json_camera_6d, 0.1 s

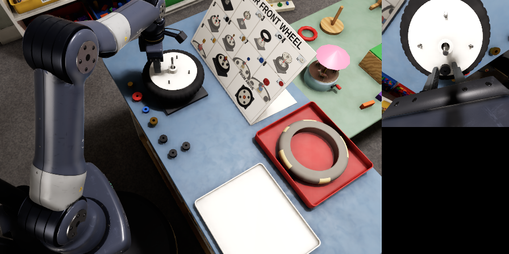R -110 -206 952, -1 48 88, 9 88 -47, 34. Base. Camera 843, 0 -47 -88
{"arm": {"position": [-0.110, -0.206, 0.952], "rotation": [0.996, -0.074, 0.050, 0.089, 0.876, -0.474], "gripper": 0.034}, "base": [0.000, 0.000, 0.000]}

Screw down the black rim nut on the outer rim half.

{"arm": {"position": [-0.110, -0.206, 0.952], "rotation": [0.883, -0.407, 0.233, 0.469, 0.778, -0.418], "gripper": 0.000}, "base": [0.000, 0.000, 0.000]}
